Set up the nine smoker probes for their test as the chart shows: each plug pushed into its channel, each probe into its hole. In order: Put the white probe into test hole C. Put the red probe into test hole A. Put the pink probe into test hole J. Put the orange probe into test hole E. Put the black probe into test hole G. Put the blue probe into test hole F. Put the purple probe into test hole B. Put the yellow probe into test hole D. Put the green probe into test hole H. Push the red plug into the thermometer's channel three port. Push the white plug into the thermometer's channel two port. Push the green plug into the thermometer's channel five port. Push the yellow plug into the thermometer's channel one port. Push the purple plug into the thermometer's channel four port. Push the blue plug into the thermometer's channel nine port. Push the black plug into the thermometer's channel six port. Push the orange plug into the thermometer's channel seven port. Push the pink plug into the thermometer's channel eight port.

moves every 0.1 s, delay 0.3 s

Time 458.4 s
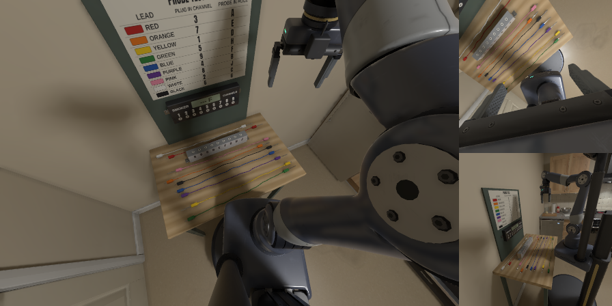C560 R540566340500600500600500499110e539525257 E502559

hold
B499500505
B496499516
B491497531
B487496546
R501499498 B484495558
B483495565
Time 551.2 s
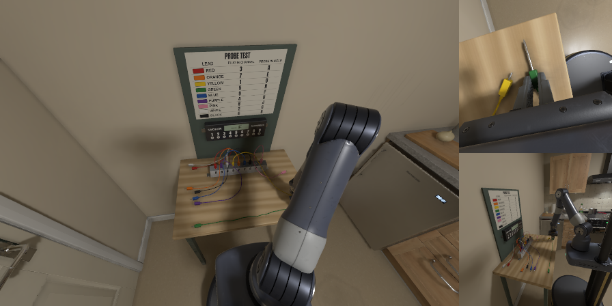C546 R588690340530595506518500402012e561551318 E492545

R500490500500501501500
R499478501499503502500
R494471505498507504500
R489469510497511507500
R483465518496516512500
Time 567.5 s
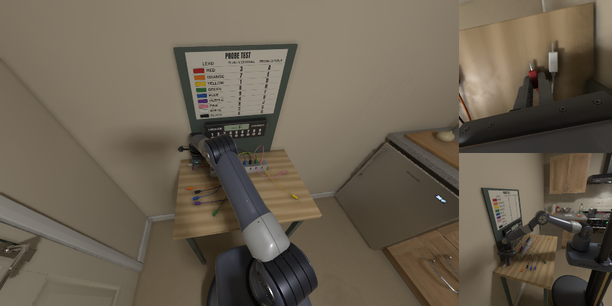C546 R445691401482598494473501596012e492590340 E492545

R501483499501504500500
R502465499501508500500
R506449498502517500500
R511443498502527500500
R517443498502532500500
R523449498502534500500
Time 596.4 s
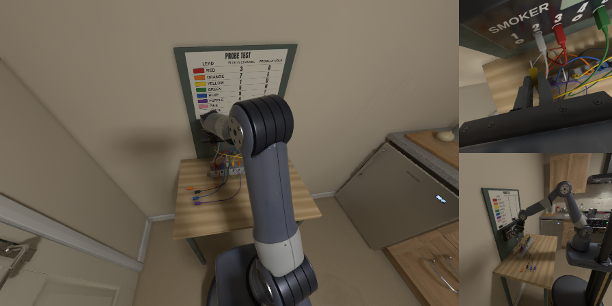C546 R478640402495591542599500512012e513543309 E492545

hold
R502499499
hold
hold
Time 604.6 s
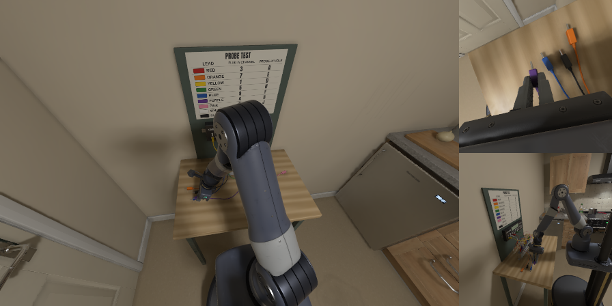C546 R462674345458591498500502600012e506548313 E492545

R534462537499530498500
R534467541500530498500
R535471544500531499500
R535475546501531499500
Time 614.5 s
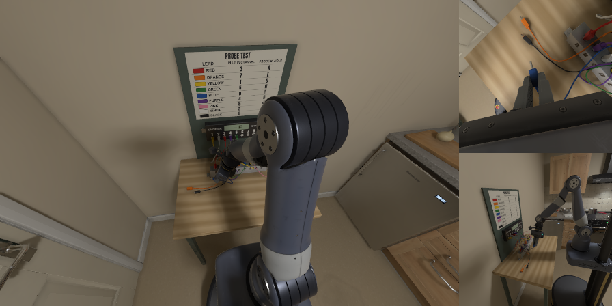C546 R484653356462592510527501596012e524535296 E492545

R547487535501524499500
R545489537501524499500
R544491539501523500500
R543492540502523500500
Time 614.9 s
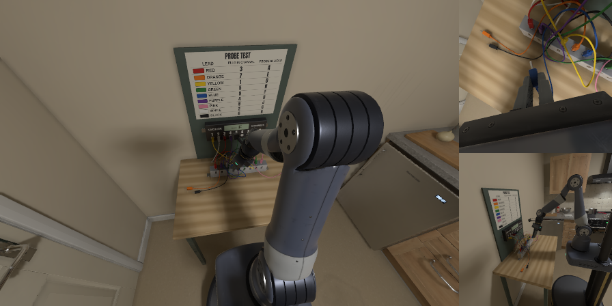C546 R508645370470592524564501577012e531534293 E492545

R542493542502523500500
R540494544502522501500
R537497546502521501500
R532499548503520500500
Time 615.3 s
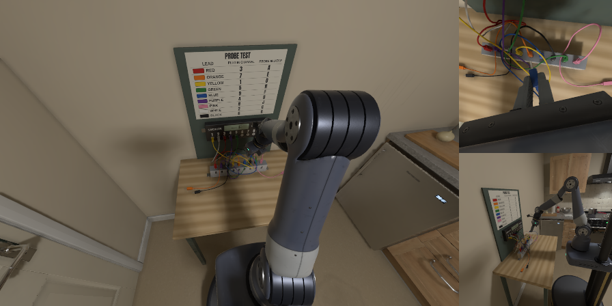C546 R526641387480592534586500551012e535535298 E492545

R526502548503517500500
R516505542502511501500
R506507531501506500500
R501504516
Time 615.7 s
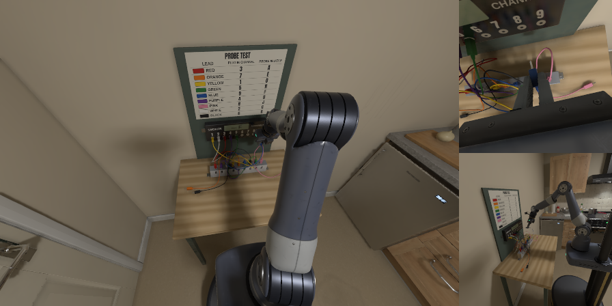C546 R541640407491591541597500522012e538541309 E492545

hold
R500499500
hold
hold
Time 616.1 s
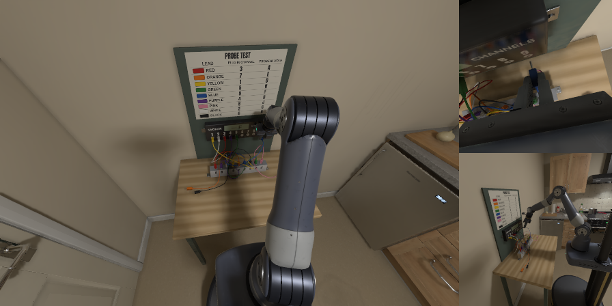C546 R544642418494590543599500514012e539547319 E492545

R499500500500500501500
R499499502
R499499505
R499499508501499500500
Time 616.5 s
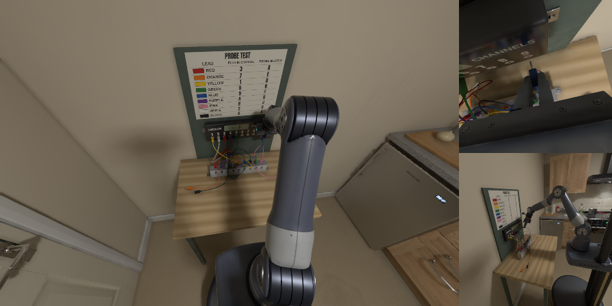C546 R544642419494590543599500515012e539547319 E492545

R499500509502499500500
R499500508502500501500
R499500509
R499499508501500500500
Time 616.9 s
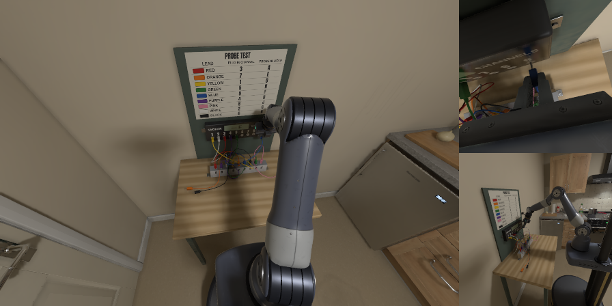C546 R543642421493590543599501515012e539549321 E492545

R499500509
R499500510
R499500507503500500500
R499500506505500500500
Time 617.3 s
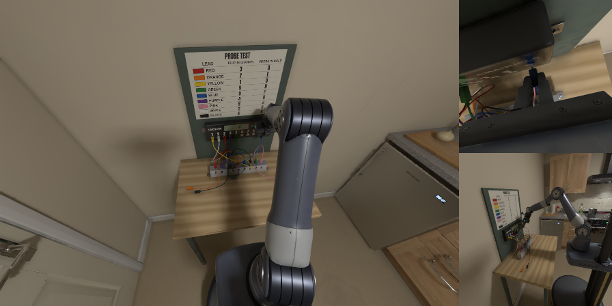C546 R543642424492590544599501515012e540550323 E492545

R500500503503500500500
R500499499500500500500
hold
R500499499500500500500
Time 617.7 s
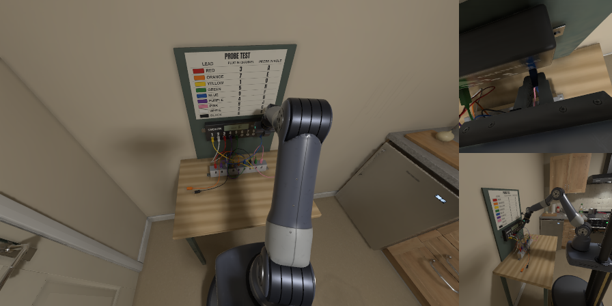C546 R543642425493589545599501515012e539550323 E492545

hold
hold
R500499499500500500510
R500499499500500500506
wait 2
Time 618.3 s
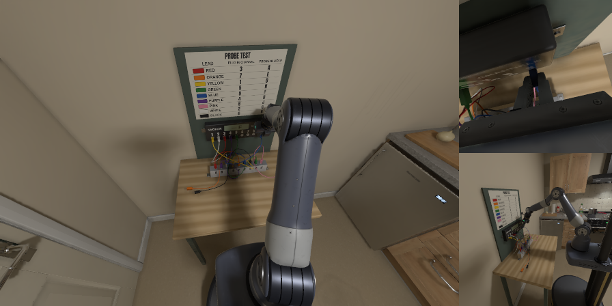C546 R543642424493589545599501515012e539550322 E492545

R500493496500499500500
R498480491500497500500
R488475481499491499500
R471480470498482498500
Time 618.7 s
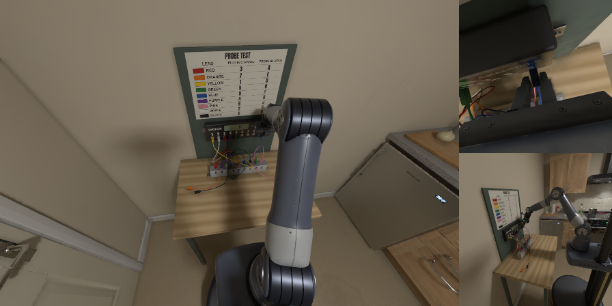C546 R543642424493589545599501515018e539550322 E492545

R458489464498477498510
R453497463498475498500
R452503463498475498500
R452505463499475498500
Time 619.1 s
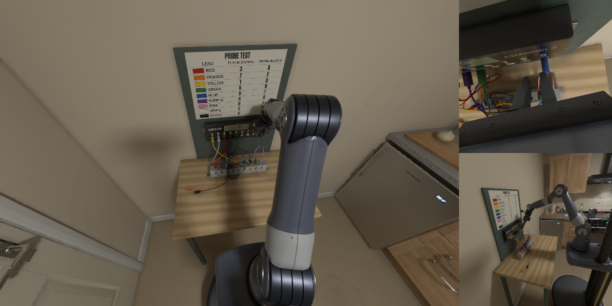C546 R536634416488590542596499529018e537544315 E492545

R452507464499475499500
R452508463498475499500
R453509464498475499500
R453511465499475500500
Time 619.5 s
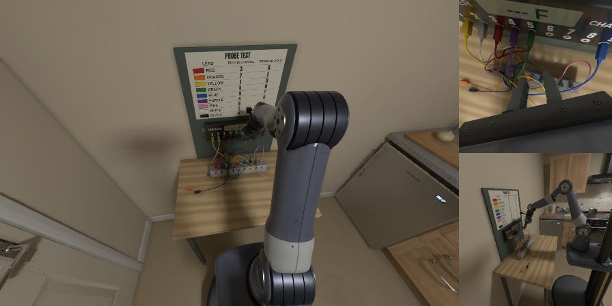C546 R519634403478591535581497558028e532539306 E492545

R452514465499475501500
R453516467499475501500
R453519468499474501500
R455523469498475502500
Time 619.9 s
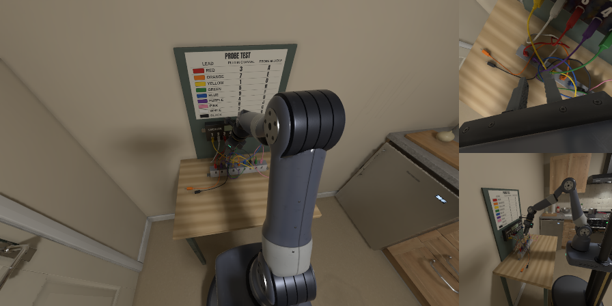C546 R498638387469592523554497584028e527537302 E492545

R457529472498476502500
R460535475499476503500
R465542480499478503500
R472548486499481503500
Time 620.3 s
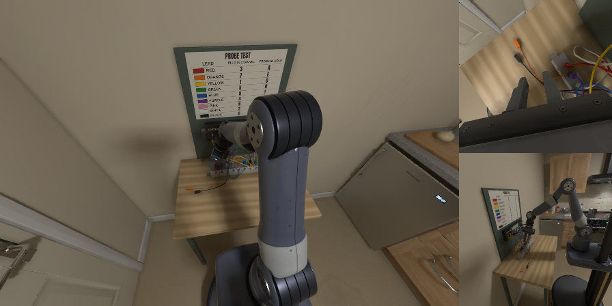C546 R475647371461592506514499599028e520539304 E492545

R480550491499486503500
R490546496499492502500
R497533498500496501500
R500515499
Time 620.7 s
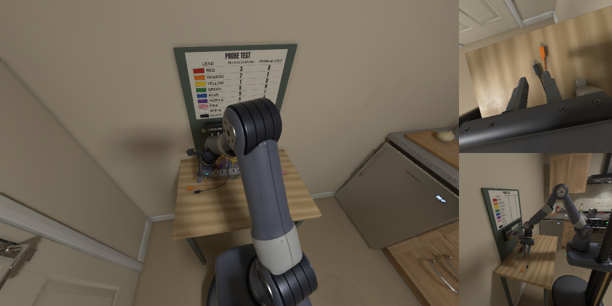C546 R459665362459591491481501598028e509549316 E492545

hold
hold
R502510499500501500496
R502521499
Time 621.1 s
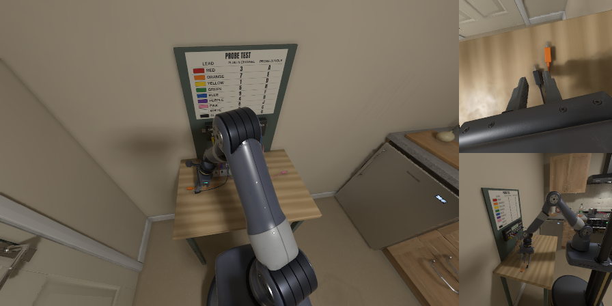C546 R456680361458590487473501596028e504557324 E492545

R502523499500501500500
R501518499
R501510499
R501504500501500500476
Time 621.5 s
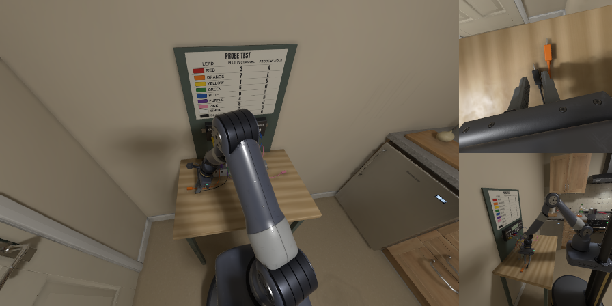C546 R456684361458590487474501596024e503560326 E492545

R501502500
hold
R501501498499500500500
hold
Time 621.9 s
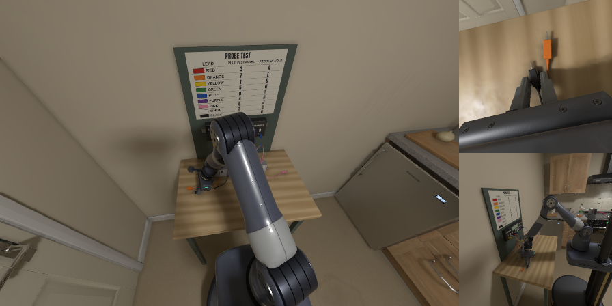C546 R457689361458590489474500597015e501563328 E492545

hold
R502485497500502499500
R504467496499505499500
R509452496499510498500
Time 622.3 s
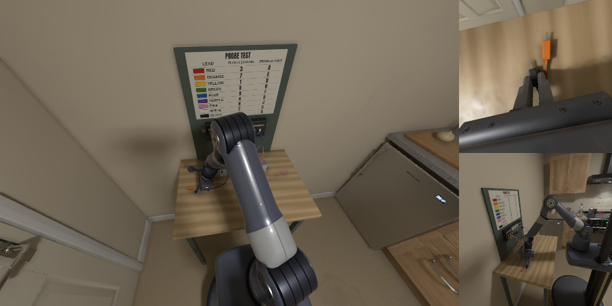C546 R456689361458590489474500597012e501563328 E492545

R516446498500515497500
R523445500500520496500
R530448504499524496500
R536453509499527496500
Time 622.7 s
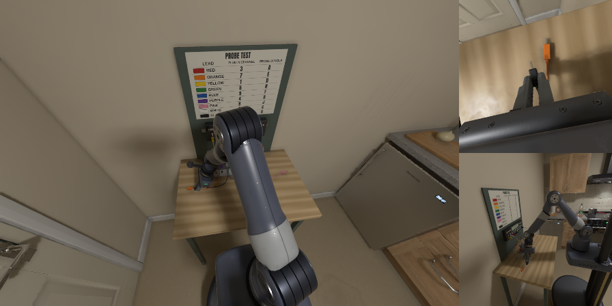C546 R458677360458591491482501598012e505554321 E492545

R541458515500529496500
R544465521501529497500
R547470525501530498500
R548476529501531499500
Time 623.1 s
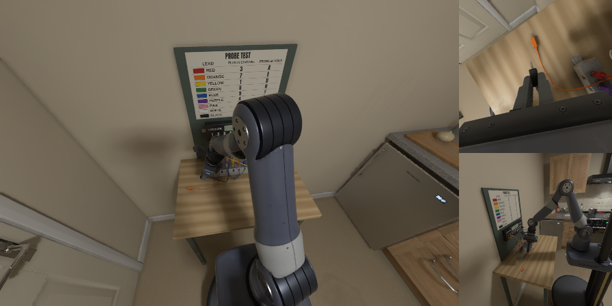C546 R470655362463593505517502598012e517540304 E492545

R548481533501531500500
R547486537502531500500
R546490540503531500500
R543495543503531501500
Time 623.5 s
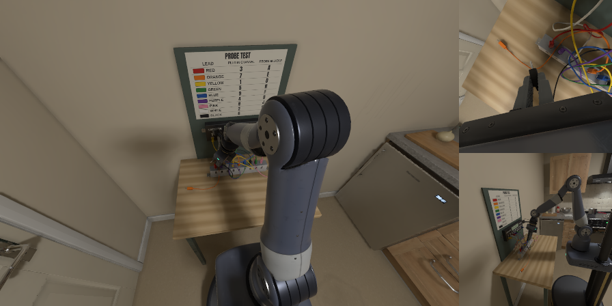C546 R489641373471594521558500581012e525535295 E492545

R540499546504530502500
R532505550504526502500
R524510551504522502500
R513512544503514501500
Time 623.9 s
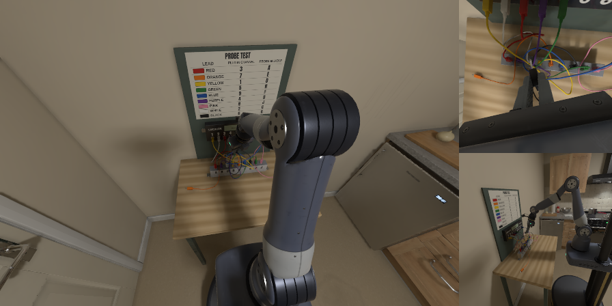C546 R509637390483592534589499546012e529536299 E492545

R504510532502506501500
R500506517501502500500
hold
hold
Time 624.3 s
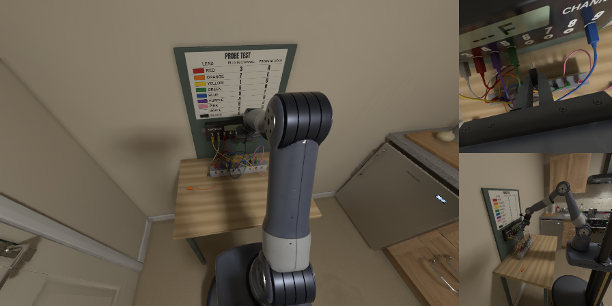C546 R519640410493590542599500516012e529543312 E492545

R501500499
hold
R500500501500500501500
R499500502
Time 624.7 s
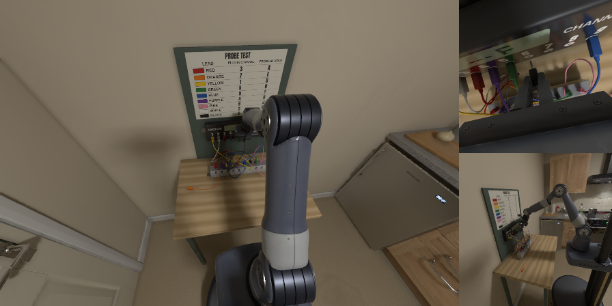C546 R519642415494590543599500515012e529545316 E492545

R499500506
R499500509
R499500509501499500500
R499500512503500500500
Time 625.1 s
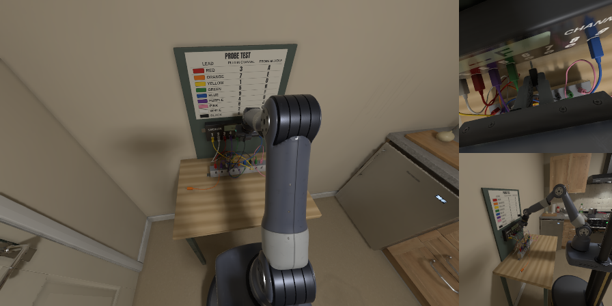C546 R518642415493590543599501515012e529546317 E492545

R499500515504500501500
R498500517
R498500520
R498500521
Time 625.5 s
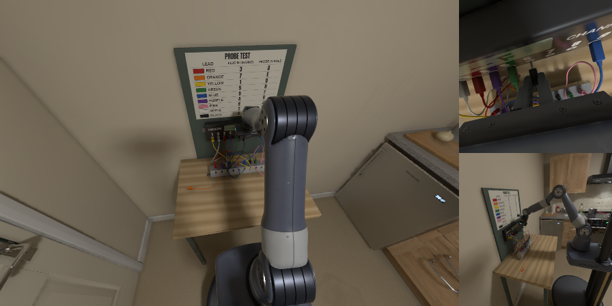C545 R518642418493590542599501515012e529547320 E492545

R498500522507500501500
R498500520509501501500
R499500514507501500500
R499499511504500500500
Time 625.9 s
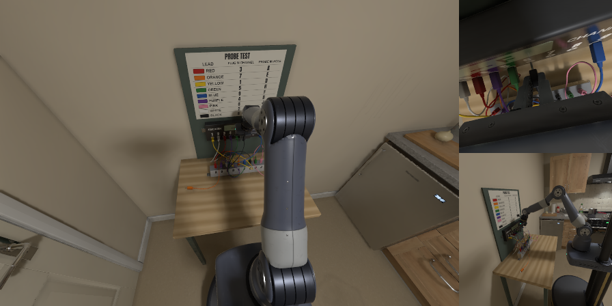C545 R518642419492591540599501515013e529548322 E492545

R499499510503500500500
hold
hold
R500499504
